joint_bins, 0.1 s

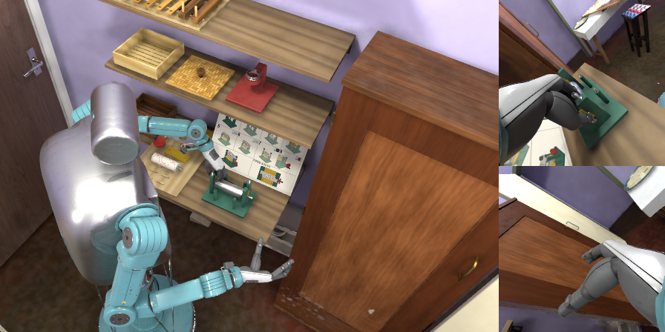R joints -26 3 24 133 40 -24 85, 395 -348 313, 87 48 14, 50 -81 -31, 96, tips 15 -12 123, 21 106 124, 4 106 125. L joints 28 35 -41 94 64 -62 -32, 426 147 104, -5 -3 -100, -45 89 0, 14, tips 15 -33 124, 20 -62 124, 4 -61 125. Torso joints 486. Base. Camera -79 -838 1534, 36 53 -77, 87 -48 8

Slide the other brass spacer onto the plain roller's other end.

128 128 128 128 128 128 128 255 128 128 128 128 128 128 128 128 128 128 128 128 128 128 128 128 0 128 137 131 128 123 130 128 125 129 128 128 128 128
